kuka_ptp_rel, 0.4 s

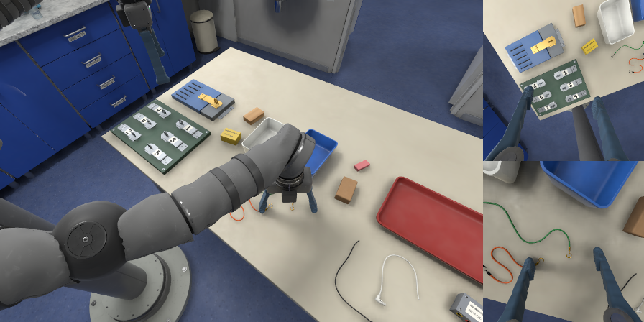R joints 73 1 -67 23 89 -96 -20, 728 -136 18, 6 -3 -100, 94 -34 7, 124. L joints 100 53 -86 105 142 -123 97, 502 267 268, 0 0 -100, 0 -100 0, 124. Camera 572 -375 617, 11 58 -81, 95 -29 -8

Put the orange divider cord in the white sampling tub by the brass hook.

R: PTP_REL {A1 -2.28, A2 4.78, A3 -0.27, A4 12.04, A5 0.61, A6 -3.60, A7 7.69}
R: GRIP(103.6)
